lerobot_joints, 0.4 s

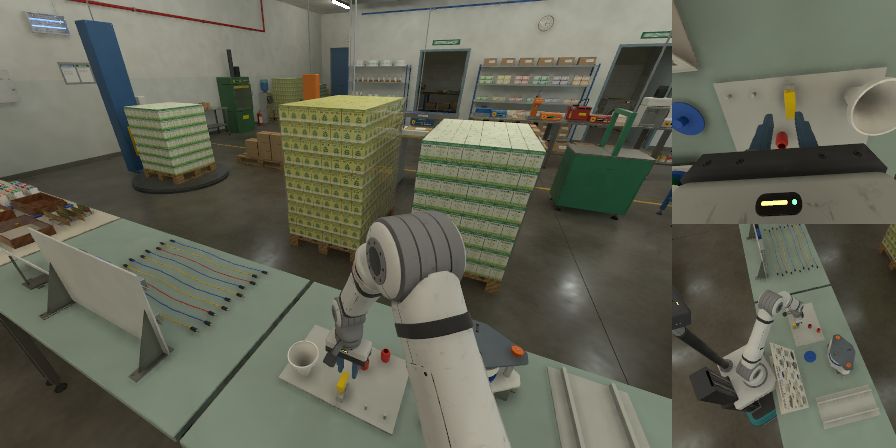R joints -25 38 112 -1 30 43, 505 208 116, 0 -1 -100, 30 96 -1, 30. Torso joints 599. Base. Camera 14 164 838, 87 14 -48, 15 -99 0
{"j1.pos": -25.2, "j2.pos": 37.9, "j3.pos": 112.3, "j4.pos": -0.6, "j5.pos": 29.9, "j6.pos": 43.0, "grip.pos": 28, "t1.pos": 599.4, "forward.pos": 0.0, "left.pos": 0.0, "turn_left.pos": 0.0}

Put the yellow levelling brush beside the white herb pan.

{"j1.pos": -26.6, "j2.pos": 40.1, "j3.pos": 111.7, "j4.pos": -0.4, "j5.pos": 28.2, "j6.pos": 44.2, "grip.pos": 28, "t1.pos": 599.4, "forward.pos": -0.1, "left.pos": 0.0, "turn_left.pos": 0.0}
